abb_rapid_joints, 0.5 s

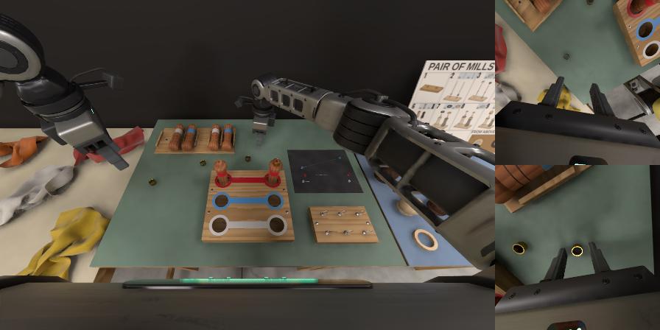R joints 72 1 -85 38 75 -79 -41, 569 -49 18, 0 0 -100, 98 -20 0, 42. L joints 54 69 -43 127 88 -108 2, 340 290 196, 0 0 -100, -76 -64 0, 50. Torso joints 473. Base. Head 0 55. Camera 112 0 485, 57 0 -82, 0 -100 0
T_ROB_R: MoveAbsJ [72.3,0.9,-85.0,38.1,75.4,-78.8,-40.8], vmax, fine, tool0;
T_ROB_R: g_MoveTo 41.7;
T_ROB_L: MoveAbsJ [54.1,69.0,-42.8,126.7,87.7,-107.6,2.3], vmax, fine, tool0;
T_ROB_L: g_MoveTo 49.8;
Set_torso [472.5];
Set_base [0.0,0.0,0.0];
Set_head [0.0,54.9];

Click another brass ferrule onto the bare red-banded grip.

T_ROB_R: MoveAbsJ [71.7,0.3,-85.0,36.8,75.1,-78.2,-41.3], vmax, fine, tool0;
T_ROB_R: g_MoveTo 1.6;
Set_base [0.1,0.0,0.0];
